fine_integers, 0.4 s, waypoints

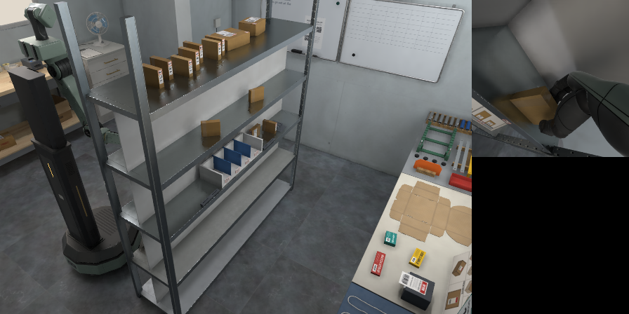R 73 -590 83, -45 1 -90, -1 -100 -1, 47, tips 20 23 148, 31 89 150, 8 89 150, -13 48 80. Base. Camera -942 -1929 1440, 67 45 -58, 56 -83 1
7316,-59002,8299,-30483,174,7168,4702,1971,2281,14842,3122,8877,15010,847,8908,14974,-1336,4827,7970,0,0,0

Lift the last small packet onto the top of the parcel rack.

8877,-59004,8251,-27816,246,14312,4731,1977,2281,14844,3122,8898,15013,775,8956,15020,-1335,4827,7981,-11,1,4
